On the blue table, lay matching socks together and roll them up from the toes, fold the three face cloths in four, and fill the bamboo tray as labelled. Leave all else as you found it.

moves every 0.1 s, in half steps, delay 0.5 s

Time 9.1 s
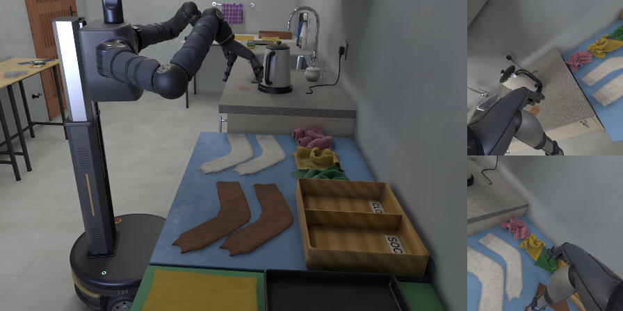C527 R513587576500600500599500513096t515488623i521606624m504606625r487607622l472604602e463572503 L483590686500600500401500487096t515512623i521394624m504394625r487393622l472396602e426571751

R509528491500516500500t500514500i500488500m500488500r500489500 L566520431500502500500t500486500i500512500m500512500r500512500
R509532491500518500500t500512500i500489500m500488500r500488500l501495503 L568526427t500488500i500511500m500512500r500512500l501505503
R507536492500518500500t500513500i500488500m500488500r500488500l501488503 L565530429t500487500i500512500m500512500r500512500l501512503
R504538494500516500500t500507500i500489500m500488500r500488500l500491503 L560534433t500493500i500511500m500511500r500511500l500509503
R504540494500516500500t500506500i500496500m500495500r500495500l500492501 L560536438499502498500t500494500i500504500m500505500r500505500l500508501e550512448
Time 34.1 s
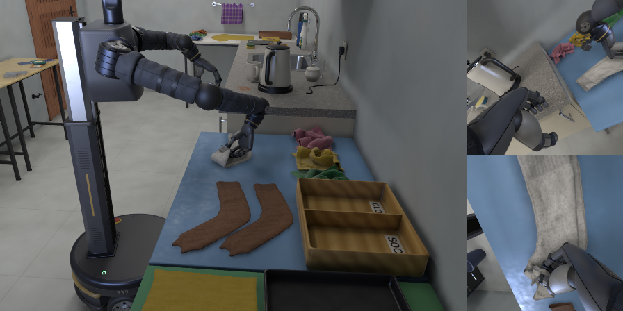C527 R500663589425530440523595519000t516540624i521556626m504554625r487549621l473550609e485598555 L477623678500600500400500497052t515487624i521420625m504419625r487419622l472417609e422584752

hold
R502502499t500511496i500493497m500500499r500503501l499503501
R502500499t499500499i500502499m500507500r500509500l499508501
R500498500t499491500i500509499m500512500r500513500l499515500
R500496500t499489501i500510500m500512500
Rt499488501i500509500m500513501r500509500l501507499
Rt500495500i500503500m500513501l501505500
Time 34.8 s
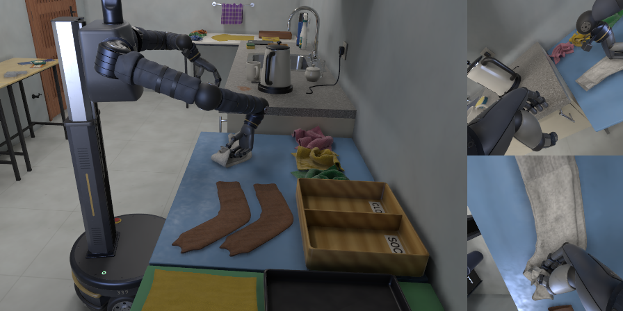C527 R501664589426532441525595520000t516539624i521555626m504553625r487550622l472552610e484598555 L477623678500600500400500497052t515487624i521420625m504419625r487419622l472417609e422585752

Rt500499500m500512502
Rm500512502
Rm500512502
Rm499512502
Ri500501500m499513502r500501500
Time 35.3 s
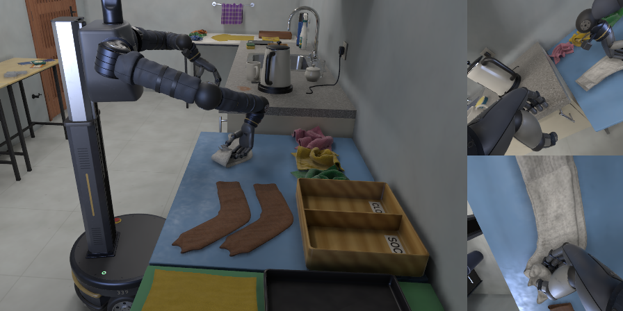C527 R501662589426532441525595520021t515527624i521566625m504561624r487565621l473567609e485597554 L477623678500600500400500497052t515487624i521420625m504419625r487419622l472417609e422584752

R507504505502500499500t500491500i500509501m499523501r500509500l500509500
R518500513506500495500t500495500i500506500m500521500r500506500l500505500
R523496518512500487500t500492500i500507500m500522499r500508500l500507500
R523490518518498482500t500488500i500512500m500527497r500512500l500511500e502480477
R515484512522498477500t500482500i500517500m500533496r500515500l500517499e500472455
R504478503523500475500m501529496r500514500e492478437
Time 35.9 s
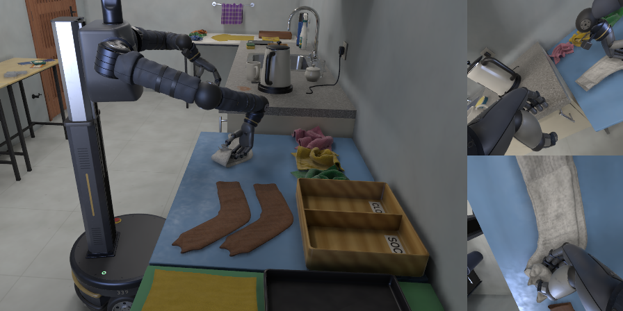C527 R502661590427535441528594521031t515524625i521570626m504570625r487570622l473572610e485596554 L477623678500600500400500497052t515487624i521420625m504419625r487419622l472417609e422584752

R496476497522502473500m501521497
R495474496520502474500m501509499
R495474496520500474500m500496502
R493476495522500473500m499486504
R493480495523500475500m499483504
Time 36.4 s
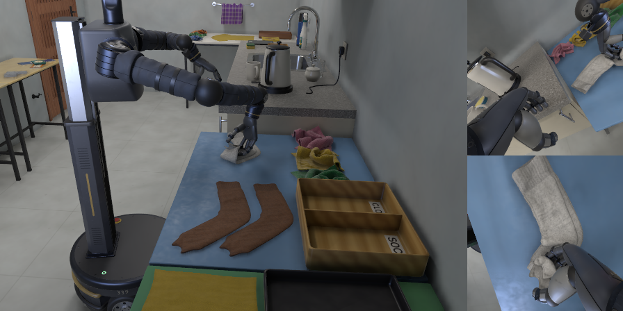C527 R506658593437559449546581537076t515506625i521588625m504605621r487588622l472591609e485591545 L477623678500600500400500497052t515487624i521420625m504419625r487419622l472417609e422585752

R492486493523500475500m500486503
R492492493522500473500m500492501
R490496494520500474500
R489498492520500474500
R488500490522500473500
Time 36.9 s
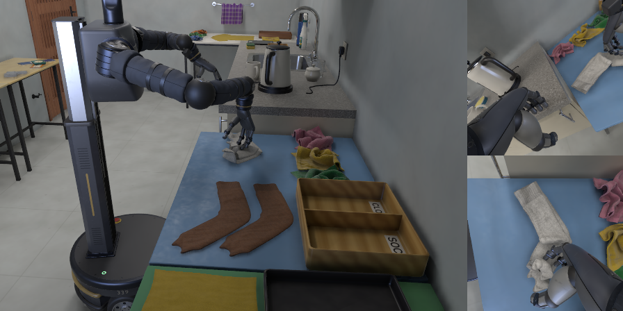C527 R505652593455582464564557552073t515504624i521589625m504595625r487590622l472591608e478588526 L477623678500600500400500497052t515487624i521420625m504419625r487419622l472417609e422584752

R487500488522500473500
R485500488520500474500
R482498487520500474500
R482500487522500473500
R482500487522500473500
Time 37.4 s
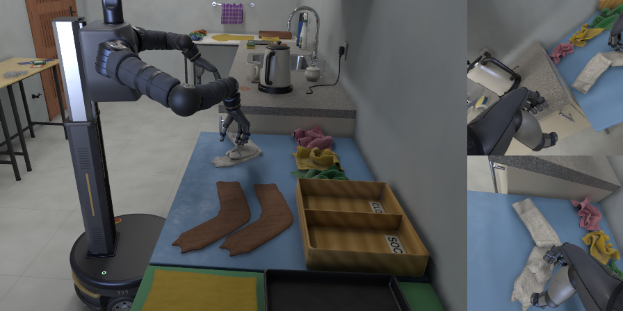C527 R504652591476595481574531560071t515504624i521589625m504590625r487590622l472591608e468589511 L477623678500600500400500497052t515487624i521420625m504419625r487419622l472417609e422584752

R481500485522500473500
R484502486519500477500
R487502488514500484500
R492500493508500489500
hold
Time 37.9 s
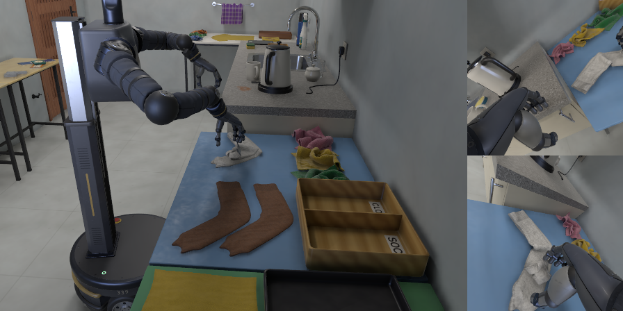C527 R500652588504600503578495563071t515504624i521589625m504590625r487590622l472591608e453590498 L477623678500600500400500497052t515487624i521420625m504419625r487419622l472417609e422584752

hold
hold
R499508494497500504500t500507500i500492500m500492500r500492500l500491501
R498514483496502509500t500511500i500487500m500488500r500488500l500487501
R499522476493502513500t500511500i500488500m500488500r500488500l500488500e504488500
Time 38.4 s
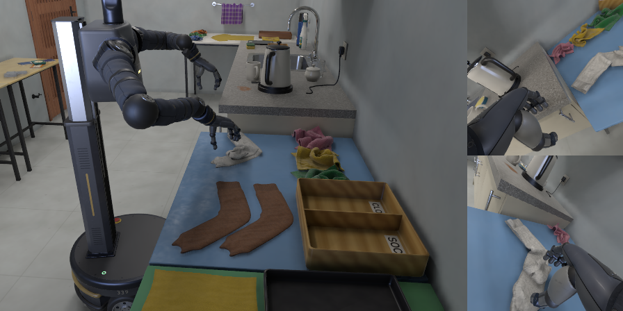C527 R498652586516598512576480562071t515504624i521589625m504590625r487590622l472591608e443590492 L477623678500600500400500497052t515487624i521420625m504419625r487419622l472417609e422584752

R498528474489502514500t500511500i500488500m500488500r500488500l500490499
R490532476490502512500t500510500i500495500m500495500r500495500l500496500
R480536479493500508500i500495500m500495500r500495500l500497500
R480540483496500505500t500503500m500497500
R487538491497500504500m500498500
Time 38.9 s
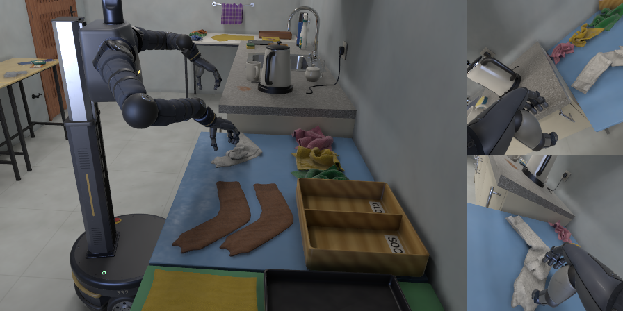C527 R497656583509599508578488562048t515514625i521577625m504578625r487578622l473578609e443589492 L477623678500600500400500497052t515487624i521420625m504419625r487419622l472417609e422585752

R494534496t501507498i500495499m500497499r500499500l500499500
R497526499t500501500i499500500m500499500
R498514501i500501500
hold
hold
